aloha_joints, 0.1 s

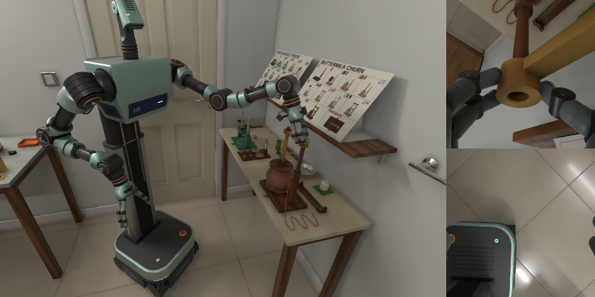R joints -51 10 136 6 -62 93, 241 -250 50, 37 4 -93, 9 -100 0, 126, tips 0 -75 146, 12 74 147, -12 74 147. L joints 68 -3 49 1 -88 -92, 784 198 359, 47 -5 -88, 8 100 -2, 30, tips 0 24 144, 12 -24 146, -12 -24 146. Torso joints 759. Base. Camera 901 -681 758, -43 76 -48, 86 50 3
[1.179, -0.049, 0.853, 0.015, -1.544, -1.603, 0.24, 0.000, 0.024, 0.144, 0.012, -0.024, 0.146, -0.012, -0.024, 0.146, -0.893, 0.179, 2.375, 0.098, -1.091, 1.616, 1.00, 0.000, -0.075, 0.146, 0.012, 0.074, 0.147, -0.012, 0.074, 0.147, 0.759, 0.000, 0.000, 0.000]

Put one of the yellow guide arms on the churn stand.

[1.153, -0.050, 0.851, 0.013, -1.515, -1.605, 0.13, 0.000, 0.000, 0.134, 0.012, -0.006, 0.140, -0.012, -0.004, 0.139, -0.893, 0.179, 2.375, 0.098, -1.091, 1.616, 1.00, 0.000, -0.075, 0.146, 0.012, 0.074, 0.147, -0.012, 0.074, 0.147, 0.759, 0.000, 0.000, 0.000]
